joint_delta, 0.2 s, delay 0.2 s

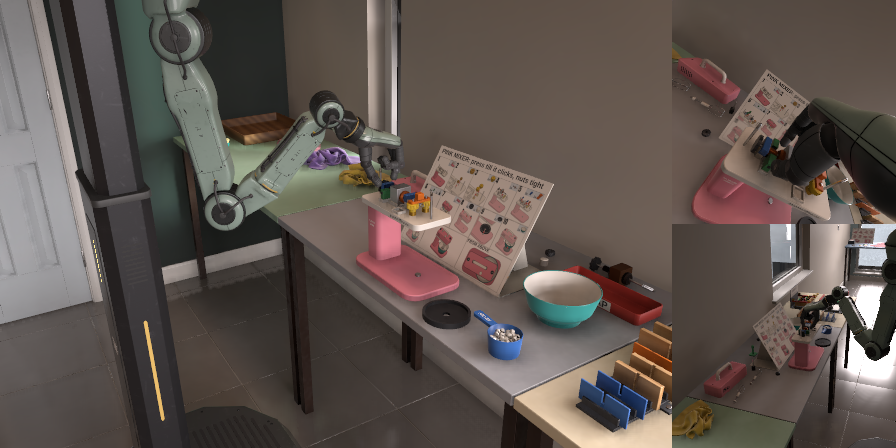R joints 29 3 136 20 -93 -17, 519 -139 1056, 21 0 -98, 98 -5 21, 13, tips 20 33 148, 20 80 150, 8 50 85, -13 48 78. Torso joints 715. Base. Camera -298 -1374 1549, 44 81 -39, 87 -49 -3

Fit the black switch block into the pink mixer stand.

R496505505496492504499t500502500i500498500m500502504r500501501 B500500500
